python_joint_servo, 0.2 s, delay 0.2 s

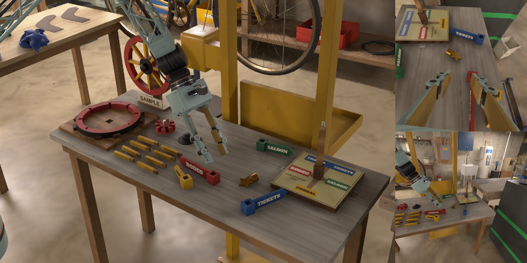R joints 26 48 106 110 -35 135, 685 -524 86, -8 -56 -83, -99 15 -1, 56. Torso joints 145. Base. Camera -330 -1364 970, 64 57 -52, 64 -76 -5
arm.servo_j([0.458, 0.846, 1.849, 1.926, -0.608, 2.351])
arm.gripper.move(0.056)
torso.move(0.145)
base.move(0.000, 0.000, 0.000)

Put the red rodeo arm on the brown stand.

arm.servo_j([0.473, 0.814, 1.971, 1.742, -0.557, 2.490])
